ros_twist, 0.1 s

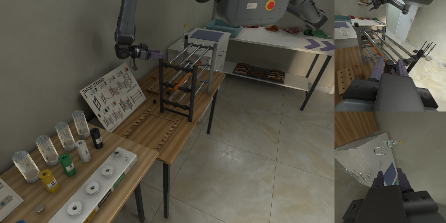R 520 -253 468, 67 55 -50, 37 34 87, 40. L 16 473 415, 21 -95 -25, -98 -22 0, 37. Base. Camera -1055 631 862, 77 -15 -62, -19 -98 0

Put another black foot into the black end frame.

right_twist: {linear: {x: 0.000, y: 0.000, z: 0.000}, angular: {x: 0.00, y: 0.00, z: 0.00}}
right_gripper: {position: 0.040}
left_twist: {linear: {x: -0.010, y: 0.061, z: 0.116}, angular: {x: 0.00, y: 0.00, z: 0.00}}
left_gripper: {position: 0.037}
cmd_vel: {linear: {x: 0.000, y: 0.000}, angular: {z: 0.00}}
